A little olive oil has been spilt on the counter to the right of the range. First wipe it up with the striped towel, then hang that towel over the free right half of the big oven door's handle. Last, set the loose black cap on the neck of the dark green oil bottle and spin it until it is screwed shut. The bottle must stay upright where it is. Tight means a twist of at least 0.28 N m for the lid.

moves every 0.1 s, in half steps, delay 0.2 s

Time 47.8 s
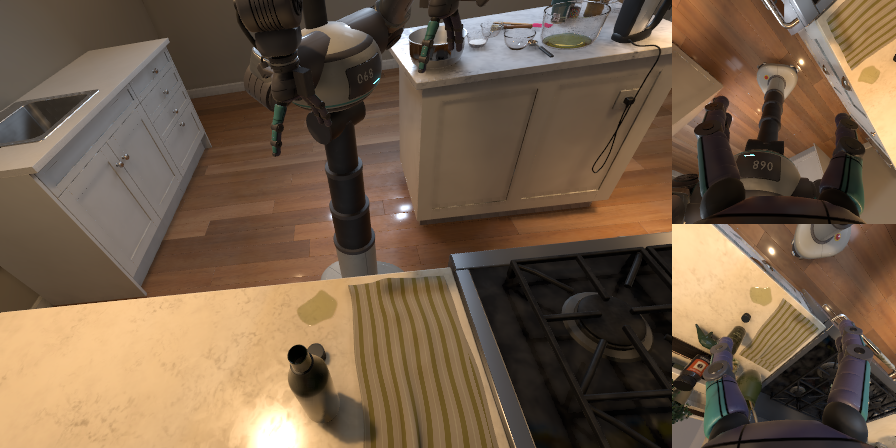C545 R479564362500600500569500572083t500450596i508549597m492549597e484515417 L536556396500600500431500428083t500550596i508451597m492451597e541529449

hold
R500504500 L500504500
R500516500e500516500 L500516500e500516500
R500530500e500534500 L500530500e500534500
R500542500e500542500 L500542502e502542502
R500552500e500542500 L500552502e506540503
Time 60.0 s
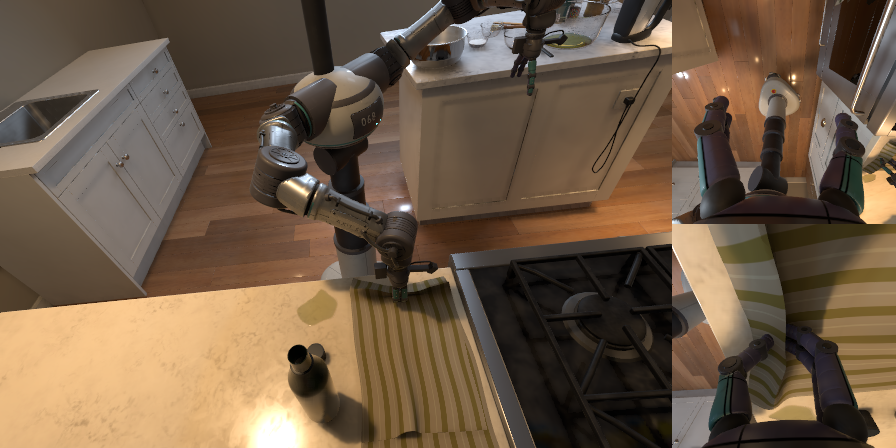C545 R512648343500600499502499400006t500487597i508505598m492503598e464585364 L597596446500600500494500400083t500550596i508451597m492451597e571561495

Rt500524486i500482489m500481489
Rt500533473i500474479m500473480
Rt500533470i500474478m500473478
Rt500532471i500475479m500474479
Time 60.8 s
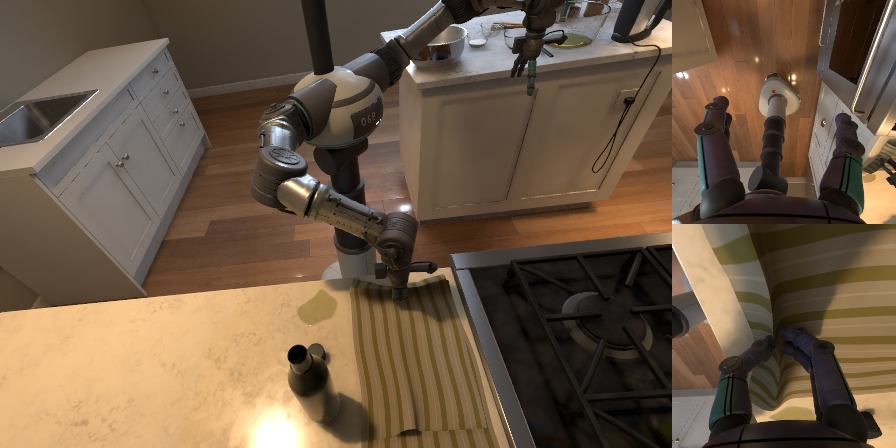C545 R512648343500600500502500400000t500490595i508500595m492500595e464585364 L597596446500600500494500400083t500550596i508451597m492451597e571561495

hold
hold
hold
hold
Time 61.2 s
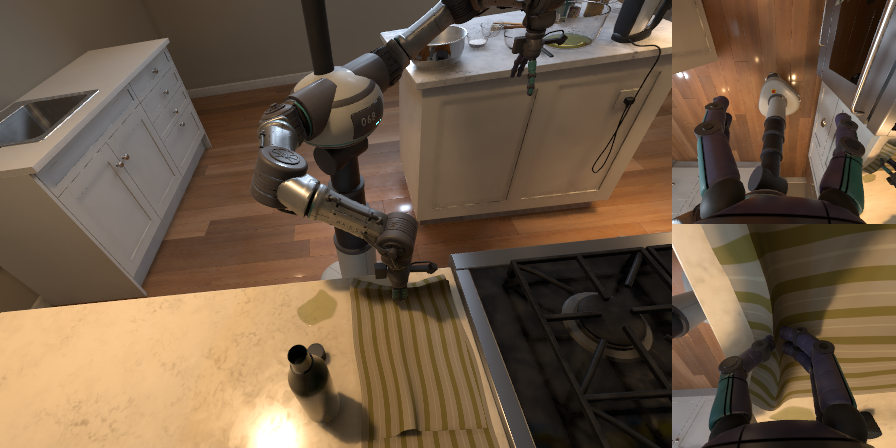C545 R512648343500600500502500400000t500490595i508500595m492500595e464585364 L597596446500600500494500400083t500550596i508451597m492451597e571561495

hold
hold
hold
hold
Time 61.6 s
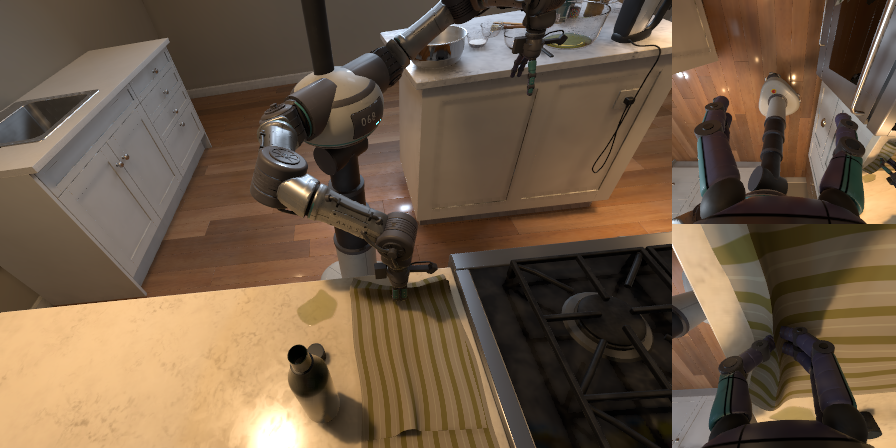C545 R512648343500600500502500400000t500490595i508500595m492500595e464585364 L597596446500600500494500400083t500550596i508451597m492451597e571561495

hold
hold
R498504498
hold
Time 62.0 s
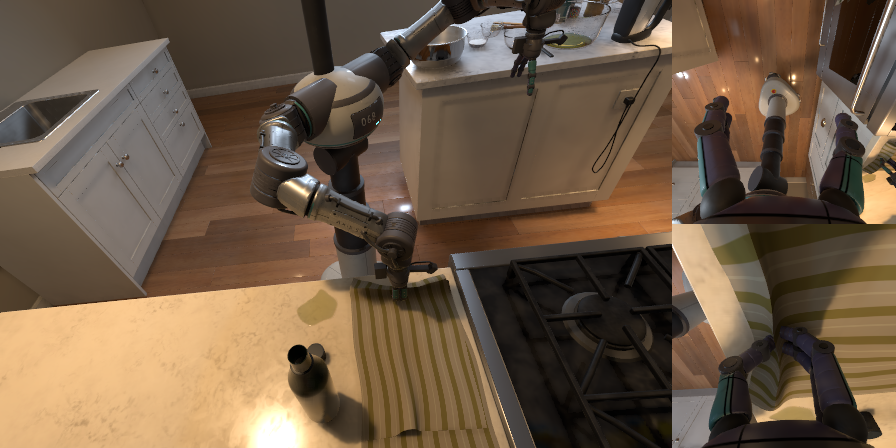C545 R512648343500600500502500400000t500490595i508500595m492500595e464585364 L597596446500600500494500400083t500550596i508451597m492451597e571561495

hold
Rm500475480
hold
hold
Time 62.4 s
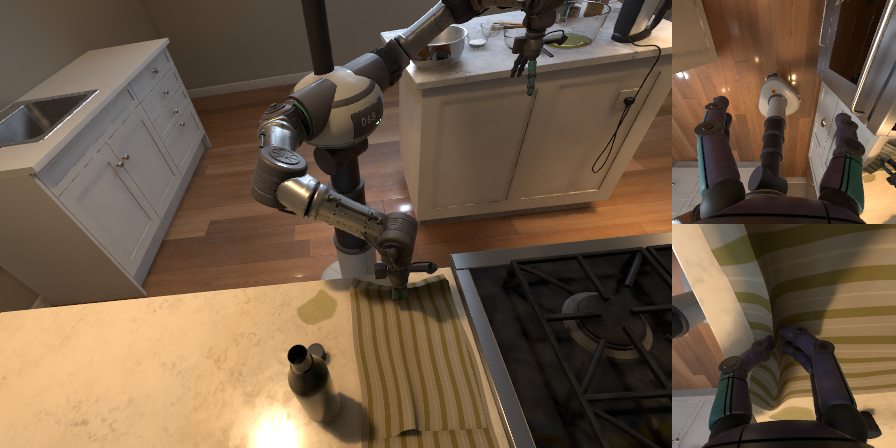C545 R511648343500600500502500400000t500490595i508500595m492500595e464585364 L598596446500600500494500400083t500550596i508451597m492451597e571561495

hold
R500488500
R498470502
R498444504e486482502
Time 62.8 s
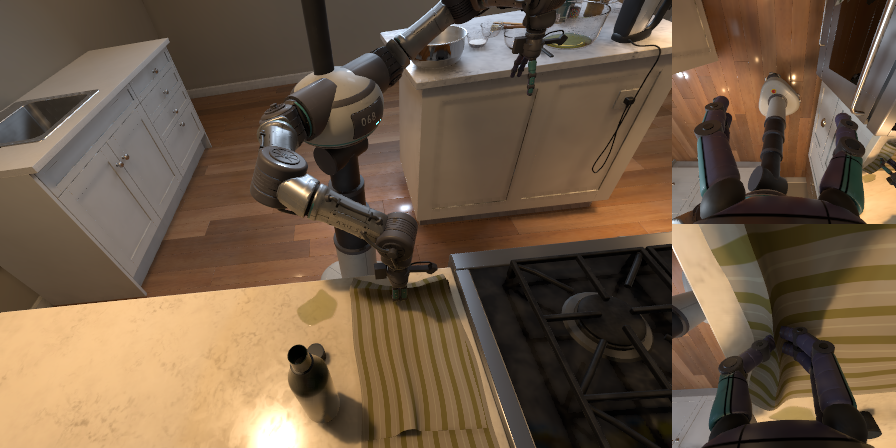C545 R511648343500600500502500400000t500490595i508500595m492500595e464585364 L598596446500600500494500400083t500550596i508451597m492451597e571561495

R500422504500498500500 Le494494501
R500408504498490500500
R501400506496480498500
R501394506492462499500
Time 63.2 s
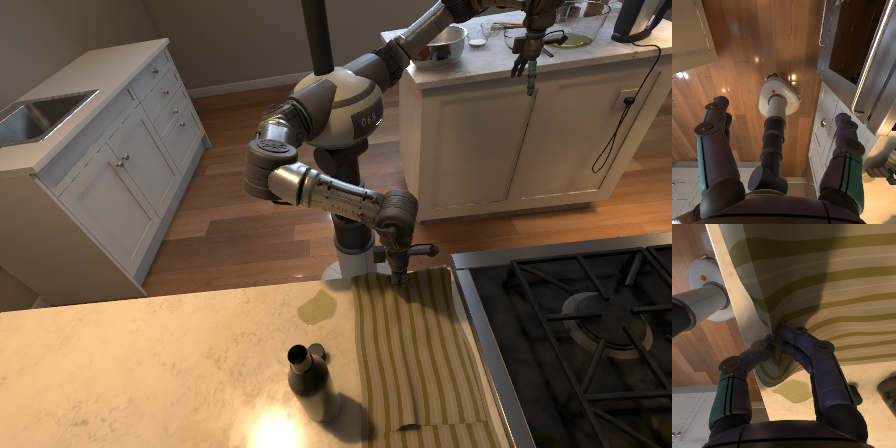C545 R512634343500600500504500400000t500490595i508500595m492500595e462581365 L597596446500600500494500400083t500550596i508451597m492451597e571560494

R501388506490448499500
R503386508488440497500e494464515
R503388508488436497500
R501394506488436497500
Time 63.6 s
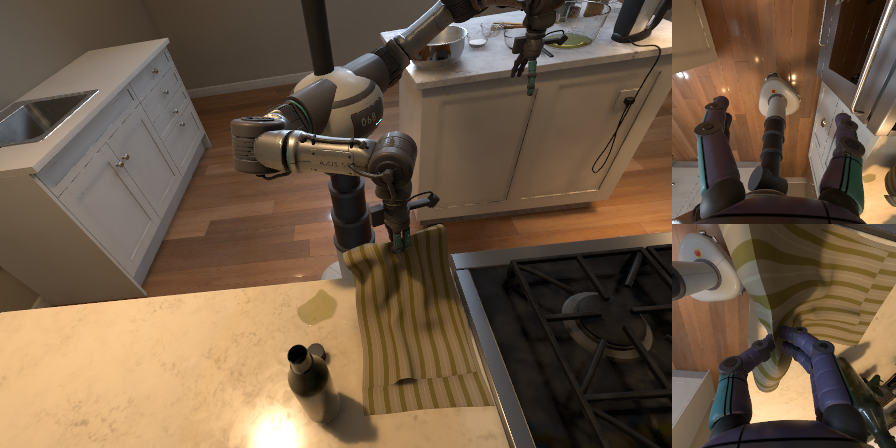C545 R512610345502600494535493407000t500490595i508500595m492500596e460571368 L598596446500600500494500400083t500550596i508451597m492451597e571560494

R496410504490438499500
R484462498494442501500
R469518494498444504500t500531472
R456566489503448508500e453542479
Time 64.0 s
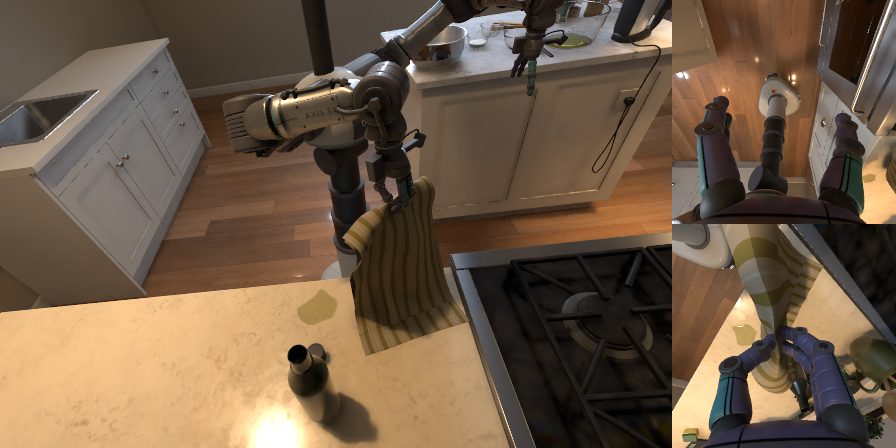C545 R512591346508599488570486430000t500490595i508500596m492500595e459563372 L598596446500600500494500400083t500550596i508451597m492451597e571560494

R448600486505452509500
R446612484507452509500
R446614484507452511500m500474479
R448610486507456509500
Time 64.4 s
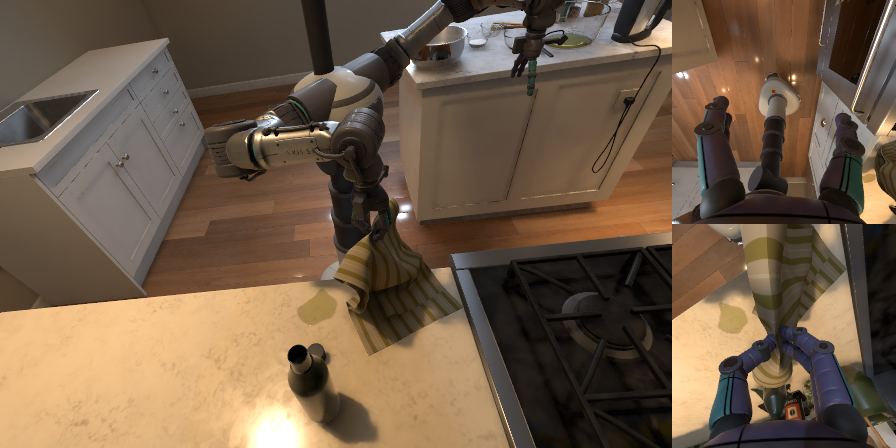C545 R501606343507600493594492467000t500490595i508500596m492500596e450571368 L598596446500600500494500400083t500550596i508451597m492451597e571560494

R452604489505460507500
R459594493503472506500
R465584496502486504500e484536498
R470576497e484534500
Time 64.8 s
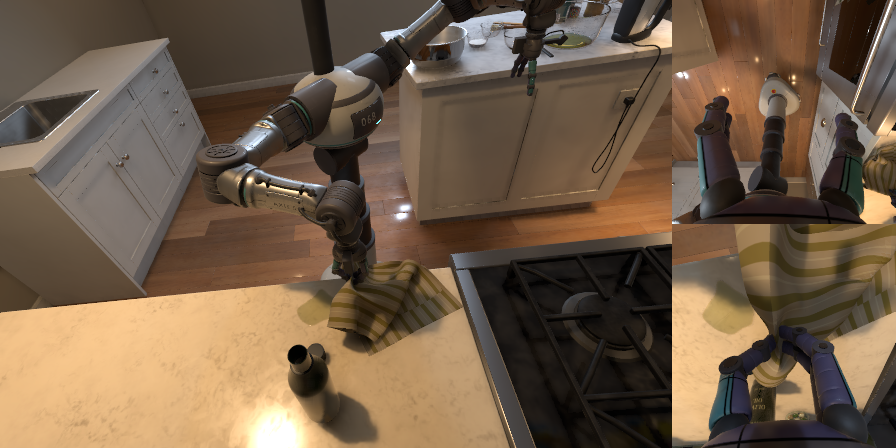C545 R490630340501600499600499498000t500491595i508500596m492500596e442581367 L597596446500600500494500400083t500550596i508451597m492451597e571560494

R470566499500498500500
R462548500
R450532500t500531473
R439516499
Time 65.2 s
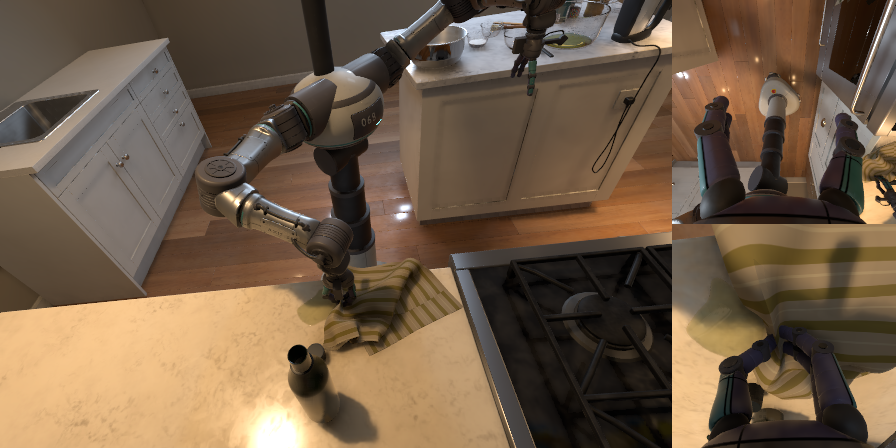C545 R483646340500600500600500502000t500491595i508500595m492500596e438588367 L598596446500600500494500400083t500550596i508451597m492451597e571560494

R431506498
R429506498
R427506498
R427506496
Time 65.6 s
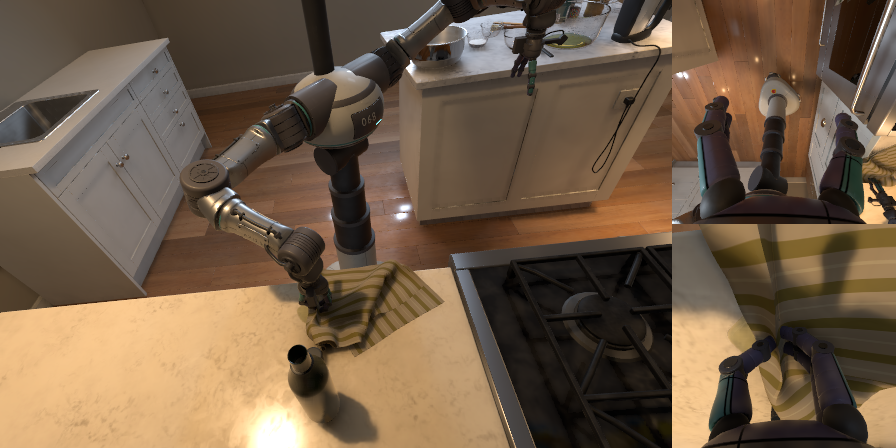C545 R470648339500600500600500502000t500491595i508500595m492500596e428592371 L598596447500600500494500400083t500550596i508451597m492451597e571560494

R427506496
R427506492
R428506488
R428506486
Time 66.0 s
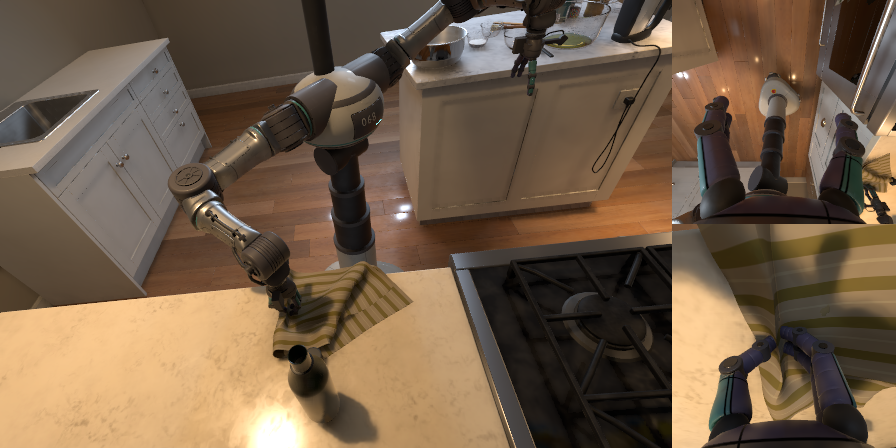C545 R455648339501600500600499502000t500491595i508500595m492500596e418597378 L598596446500600500494500400083t500550596i508451597m492451597e571560494

R428506484
R428506486
R428506486
R428506484
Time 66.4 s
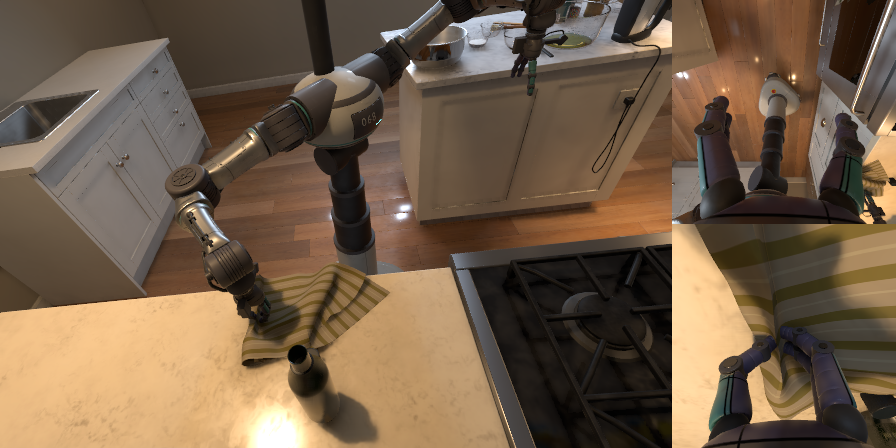C545 R440648336500600500600500502000t500491595i508500595m492500596e413601384 L598596446500600500494500400083t500550596i508451597m492451597e571560494

R430506484
R432506486
R436506487
R450506490
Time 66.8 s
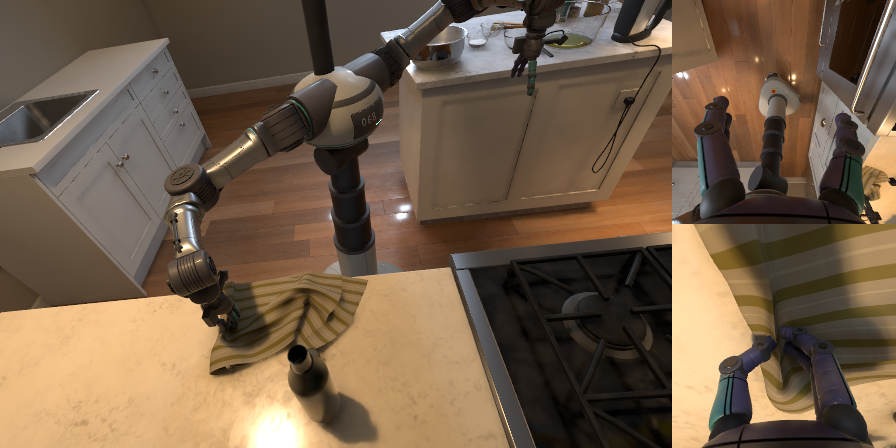C545 R425648333500600500600500502000t500491595i508500595m492500596e411603386 L598596446500600500494500400083t500550596i508451597m492451597e571560494

R467506494
R481506496
hold
hold
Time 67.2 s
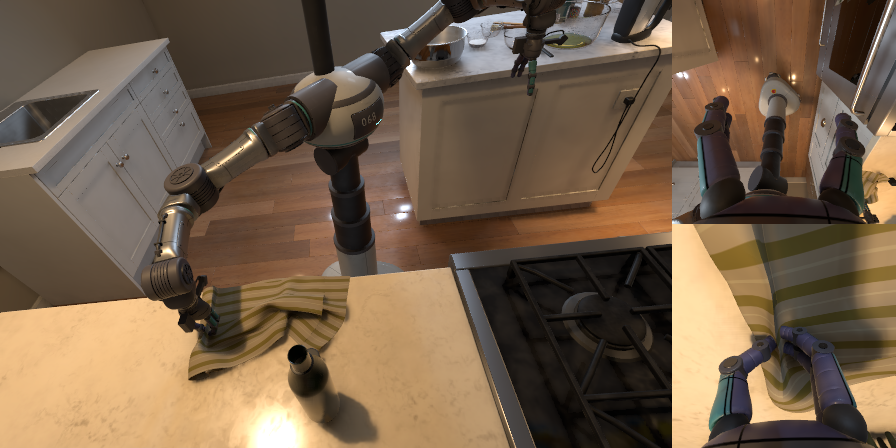C545 R417648331500600500600500502000t500491595i508500595m492500596e411602386 L598596446500600500494500400083t500550596i508451597m492451597e571560494

hold
hold
R504492500498498500500
R510472503494496503500
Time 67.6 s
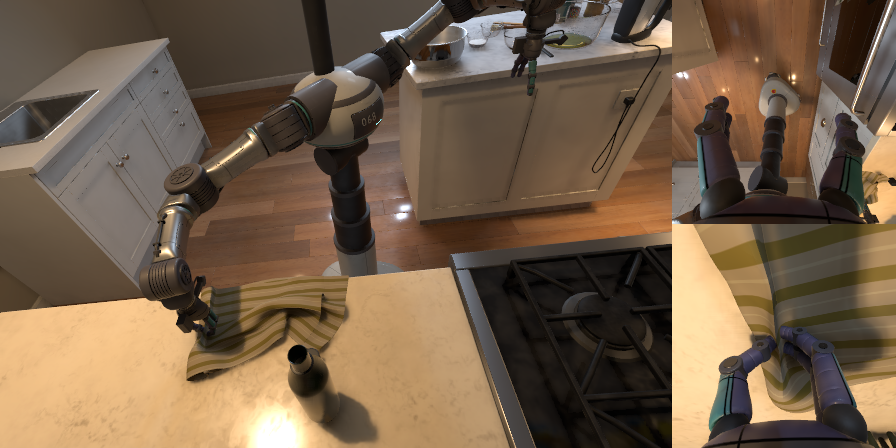C545 R416648331500600500600500503000t500491595i508500595m492500596e411602386 L598596447500600500494500400083t500550596i508451597m492451597e571560494

R525444505489492505500
R539424510483488506500
R560426511482484504500
R580436513488480503500
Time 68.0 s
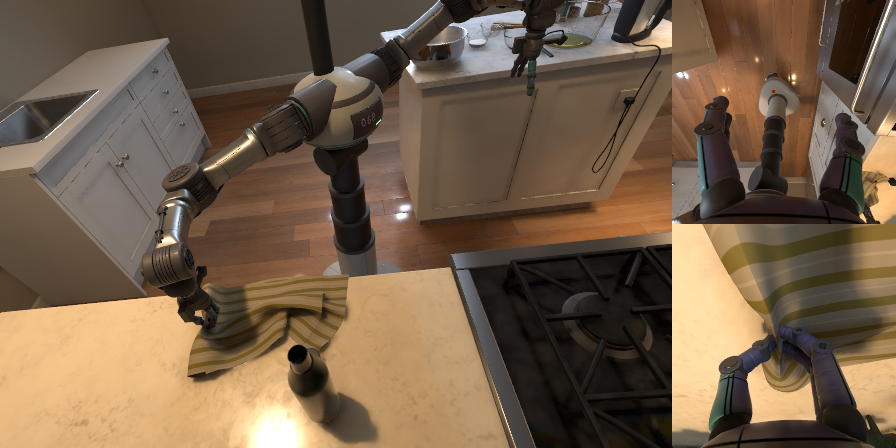C545 R420640332497600493600503507000t500491595i508500595m492500596e409602388 L597596446500600500494500400083t500550596i508451597m492451597e571560494

R602448512490478501500
R616458515492478497500
R621464516494476497500
R618466514494474497500
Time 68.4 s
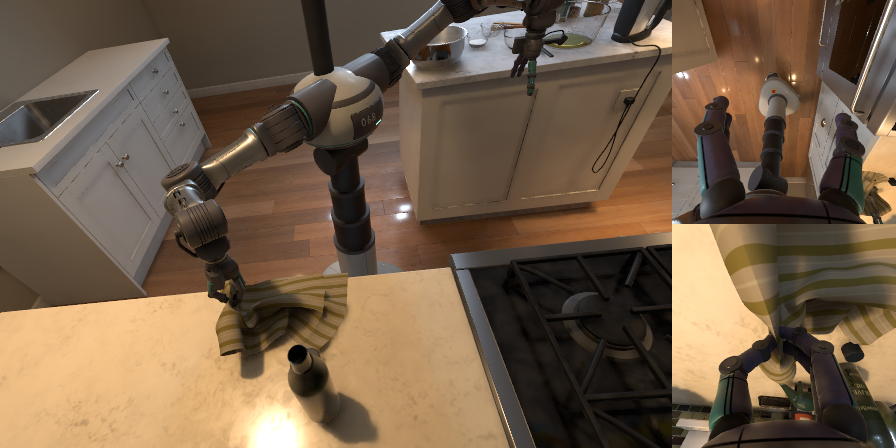C545 R436628334497599484598506520000t500491595i508500595m492500596e410601387 L597596446500600500494500400083t500550596i508451597m492451597e571560494

R618464514494476497500i500476480
R621462516494476497500
R618460514494474497500
R612454513491474495500
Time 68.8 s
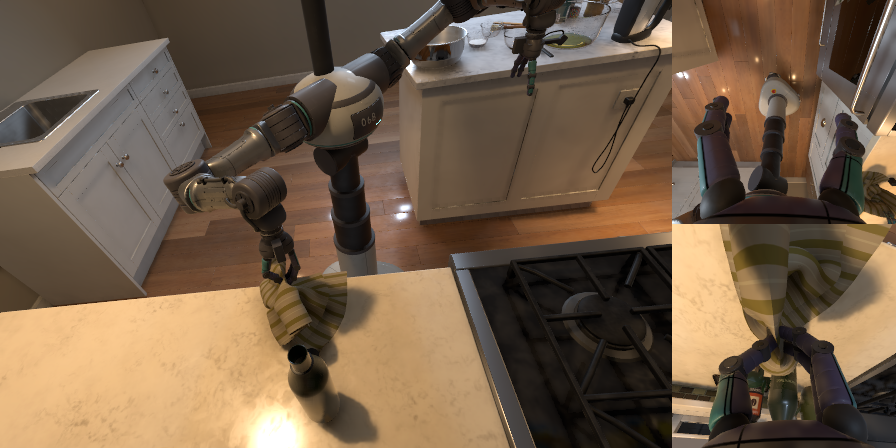C545 R462620337502598478593506537000t500491595i508500595m492500596e418594378 L597596446500600500494500400083t500550596i508451597m492451597e571560494

R602438512485472494500
R594424509481470494500
R586412508479468492500
R581406507475468493500
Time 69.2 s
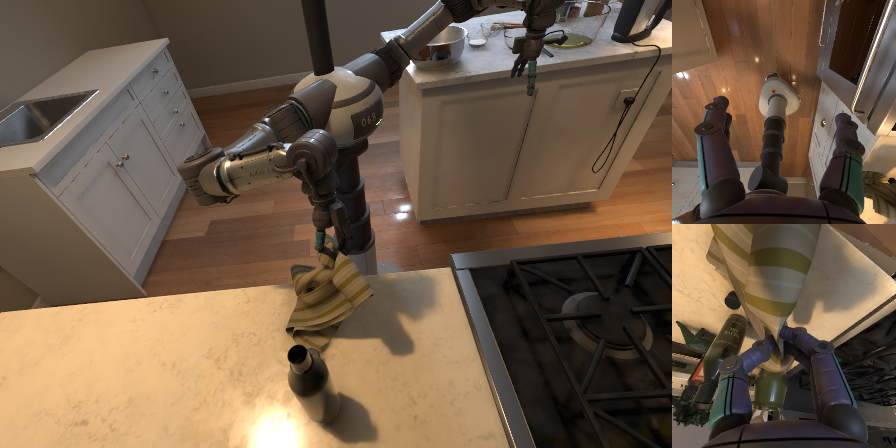C545 R490607340511595471582508557000t500491595i508500595m492501596e433584369 L597596446500600500494500400083t500550596i508451597m492451597e571560494

R581404505475466493500
R579404505475466493500e563456505
R577408505477468493500e563462509
R571416506479470492500m500473478
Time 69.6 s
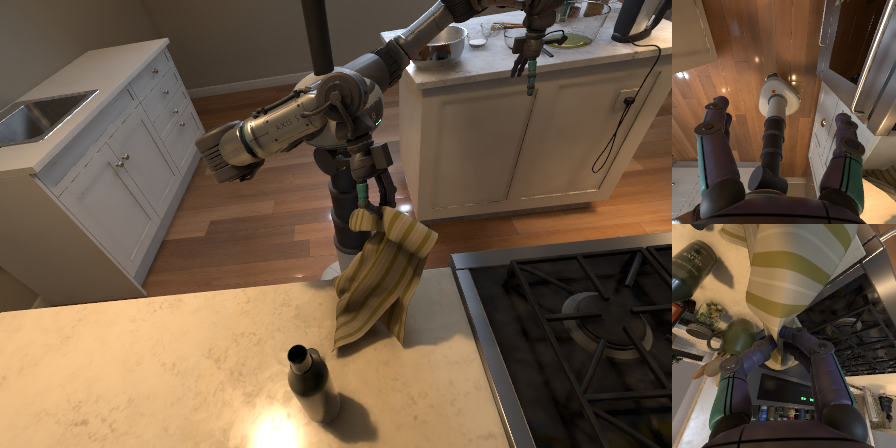C545 R509586341525588459566516573000t500491595i508500595m492501596e446573368 L597596446500600500494500400083t500550596i508451597m492451597e571560494

R553434506483478494500
R532458502488486497500
R516480500
R504494500498498498500
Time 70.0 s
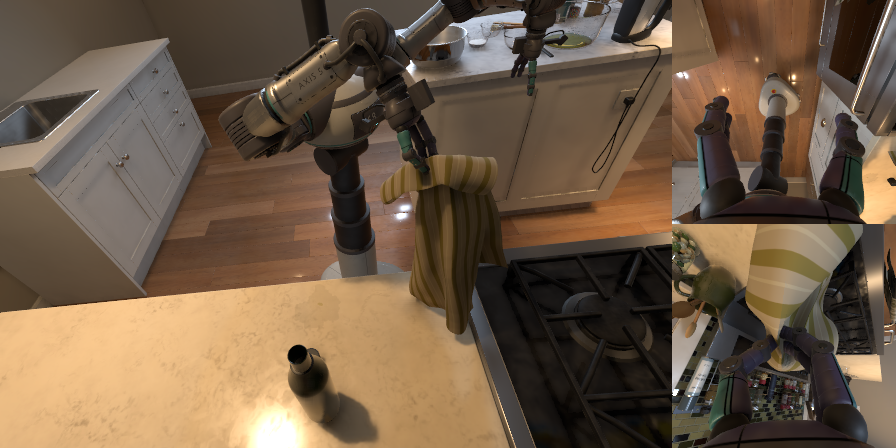C545 R523570342537580453552524582000t500491595i508500595m492501596e459564371 L598596446500600500494500400083t500550596i508451597m492451597e571560494

hold
hold
hold
hold
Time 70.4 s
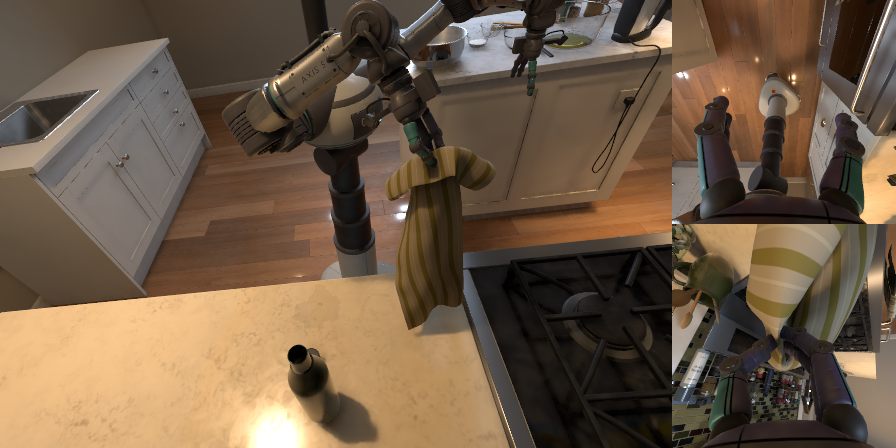C545 R524568342539579452550525583000t500491595i508500595m492501596e461563372 L597596446500600500494500400083t500550596i508451597m492451597e571560494

hold
hold
hold
hold
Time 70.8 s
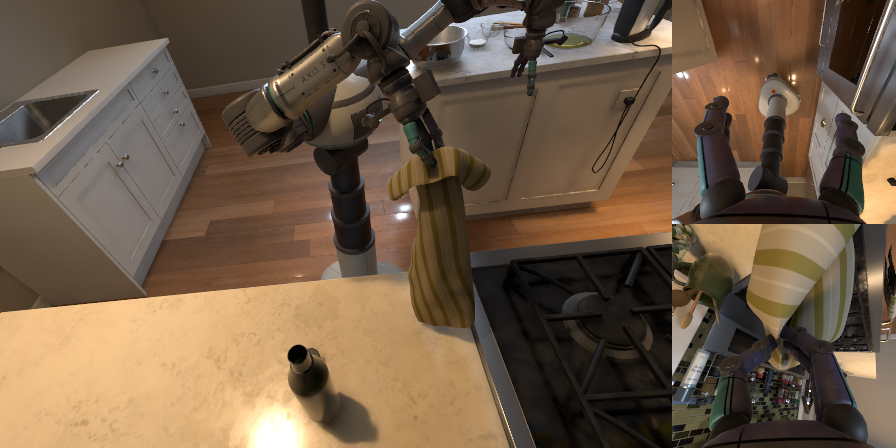C545 R524568342539579452551525583000t500491595i508500595m492501596e461563372 L598596446500600500494500400083t500550596i508451597m492451597e571560494

hold
hold
hold
hold
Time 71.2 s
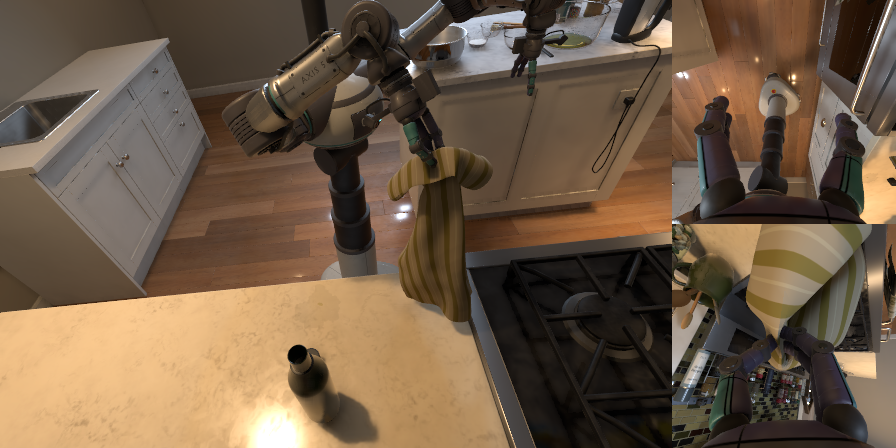C545 R524568342539579452551525583000t500491595i508500595m492501596e460563372 L598596446500600500494500400083t500550596i508451597m492451597e571560494

hold
hold
hold
hold
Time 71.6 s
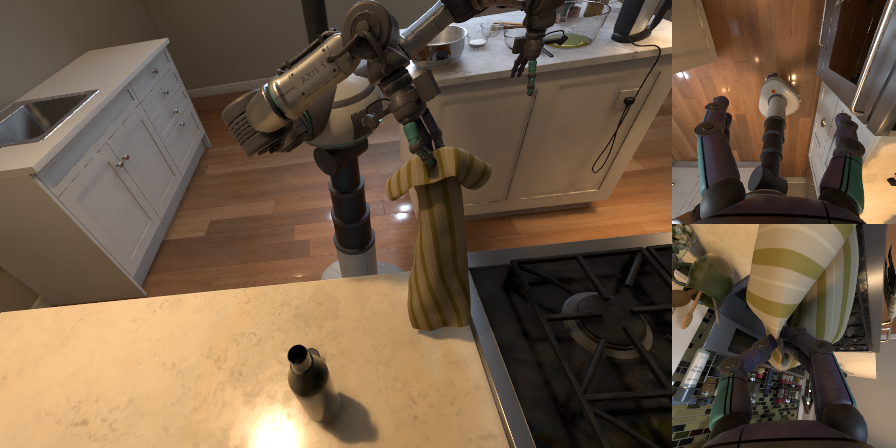C545 R524568342539579452551525583000t500491595i508500595m492501596e460563372 L598596446500600500494500400083t500550596i508451597m492451597e571560494

hold
hold
hold
hold
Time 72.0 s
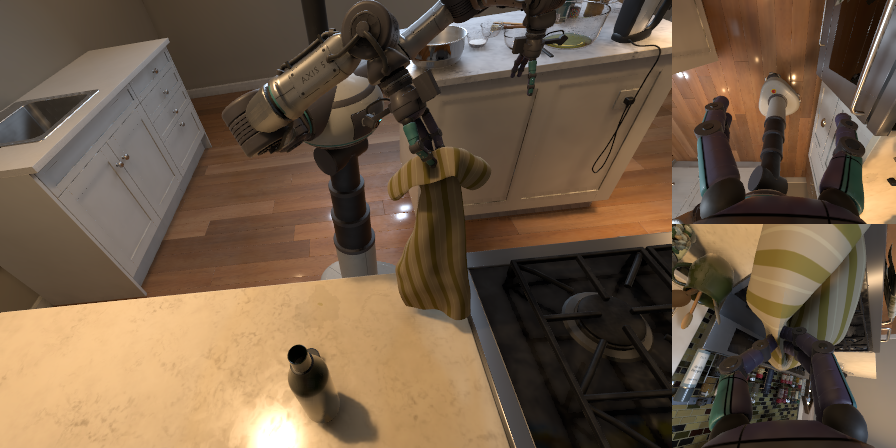C545 R524568342539579452551525583000t500491595i508500595m492501596e460563372 L598596446500600500494500400083t500550596i508451597m492451597e571560494

hold
hold
hold
hold
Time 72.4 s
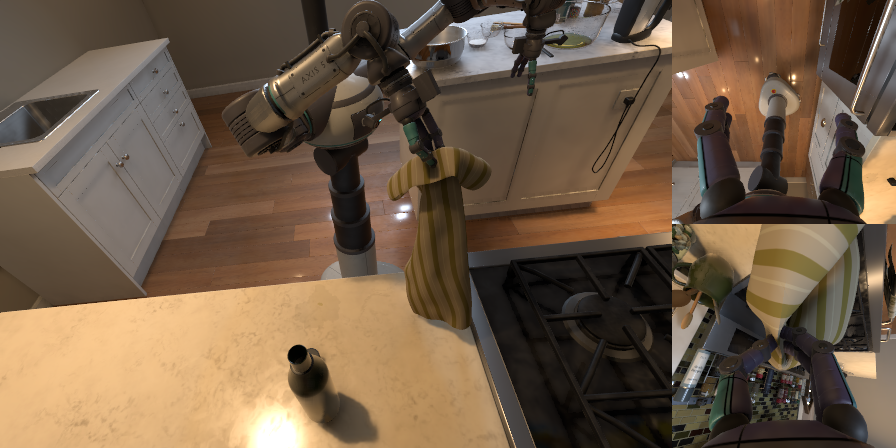C545 R524568342539579452551525583000t500491595i508500595m492501596e460563372 L598596446500600500494500400083t500550596i508451597m492451597e571560494

hold
hold
hold
hold
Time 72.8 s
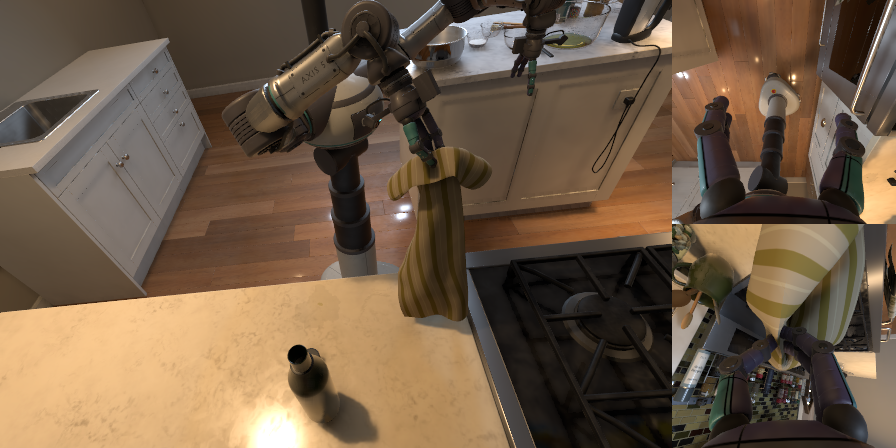C545 R524568342539579452551525583000t500491595i508500595m492501596e460563372 L598596446500600500494500400083t500550596i508451597m492451597e571560494

hold
hold
hold
hold
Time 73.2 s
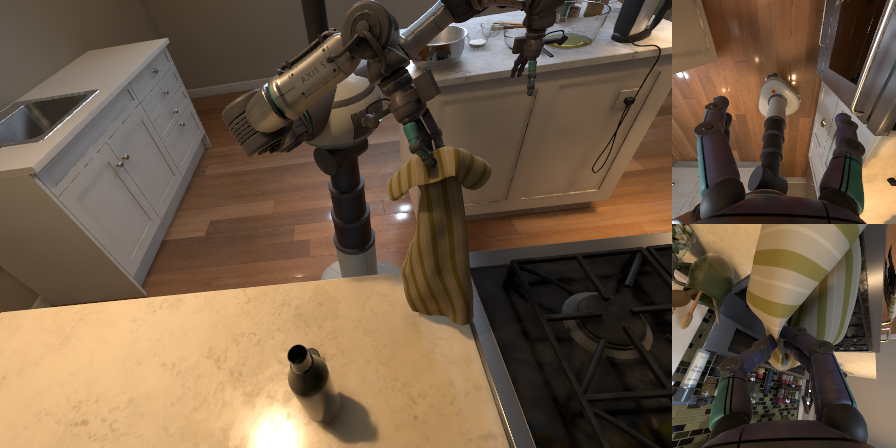C545 R524568342539579452551525583000t500491595i508500595m492501596e460563372 L598596446500600500494500400083t500550596i508451597m492451597e571560494

hold
hold
hold
hold
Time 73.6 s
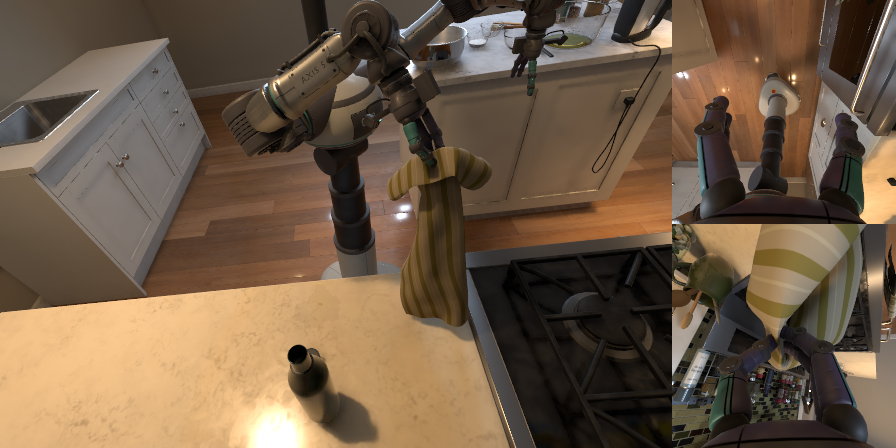C545 R524568342539579452551525583000t500491595i508500595m492501596e460563372 L598596446500600500494500400083t500550596i508451597m492451597e571560494

hold
hold
hold
hold
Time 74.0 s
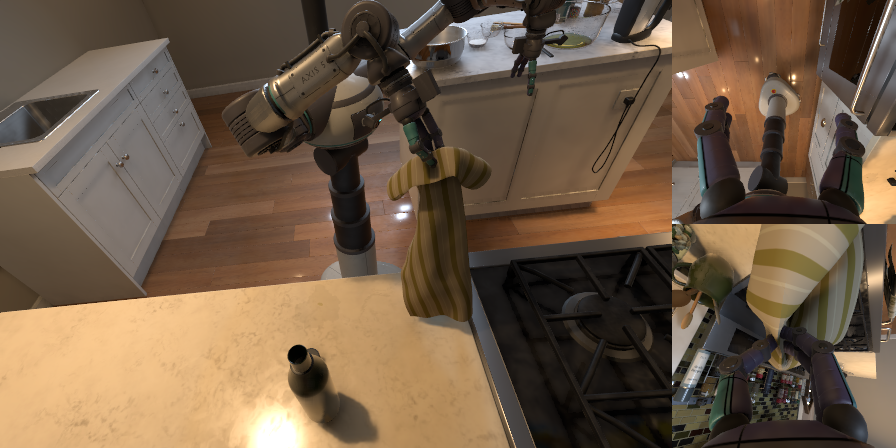C545 R524568342539579452551525583000t500491595i508500595m492501596e460563372 L598596446500600500494500400083t500550596i508451597m492451597e571560494

hold
hold
hold
hold
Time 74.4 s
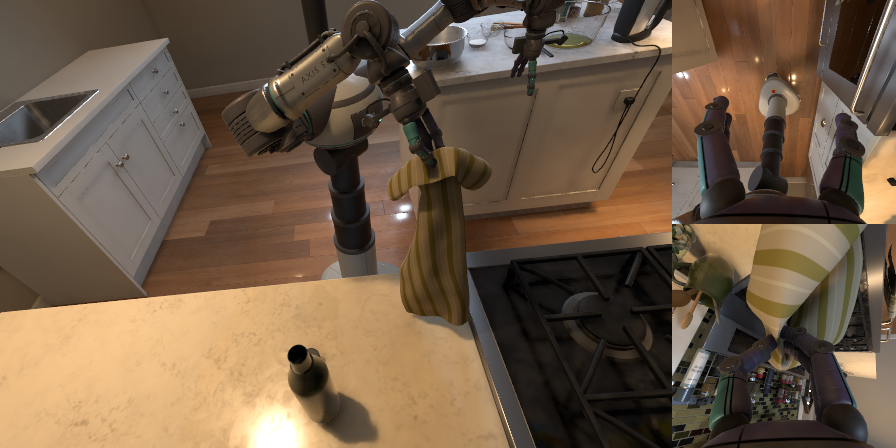C545 R524568342539579452551525583000t500491595i508500595m492501596e460563372 L598596446500600500494500400083t500550596i508451597m492451597e571560494

hold
hold
hold
hold
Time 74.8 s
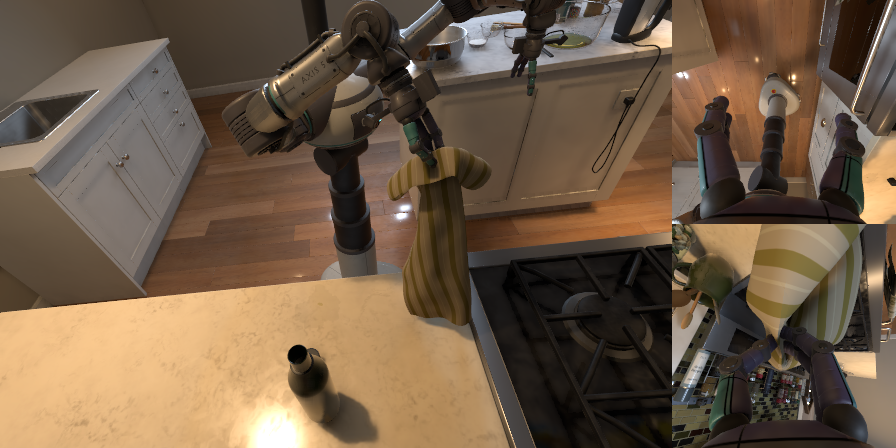C545 R524568342539579452551525583000t500491595i508500595m492501596e460563372 L598596446500600500494500400083t500550596i508451597m492451597e571560494

hold
hold
hold
hold
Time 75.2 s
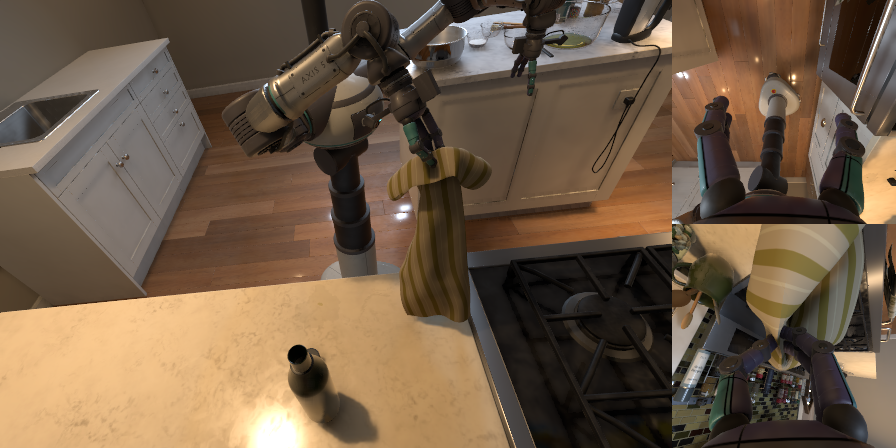C545 R524568342539579452551525583000t500491595i508500595m492501596e460563372 L598596446500600500494500400083t500550596i508451597m492451597e571560494

hold
hold
hold
hold
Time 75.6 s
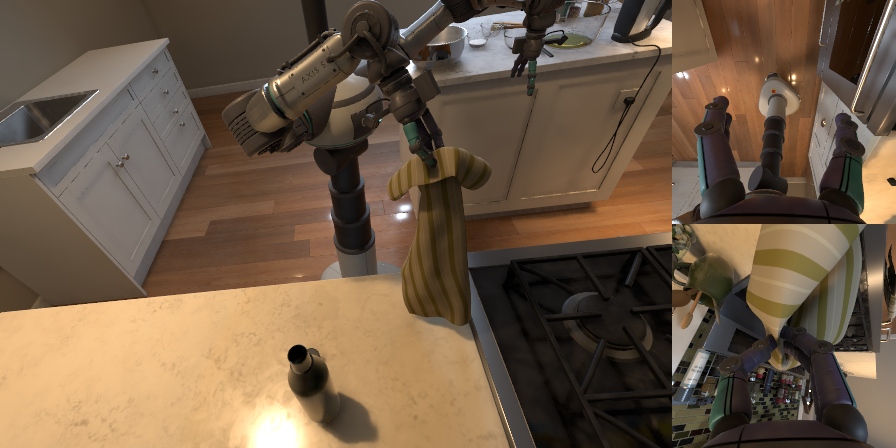C545 R524568342539579452551525583000t500491595i508500595m492501596e460563372 L598596446500600500494500400083t500550596i508451597m492451597e571560494

hold
hold
hold
hold
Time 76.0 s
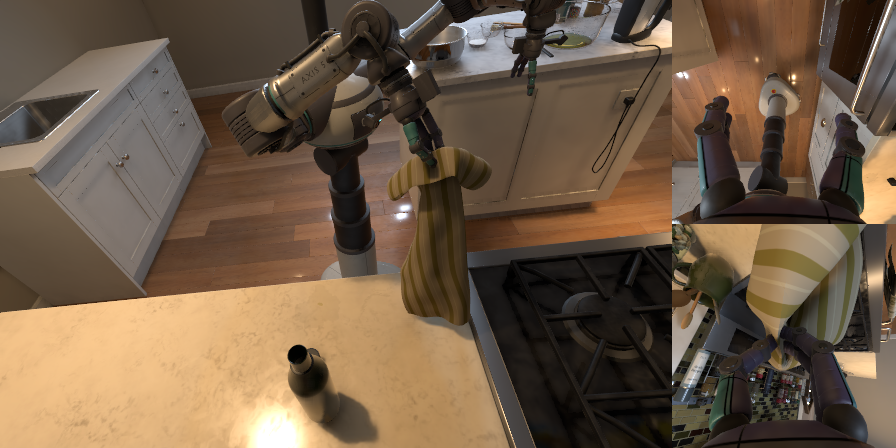C545 R524568342539579452551525583000t500491595i508500595m492501596e460563372 L598596446500600500494500400083t500550596i508451597m492451597e571560494

hold
hold
hold
R494506501506508499500
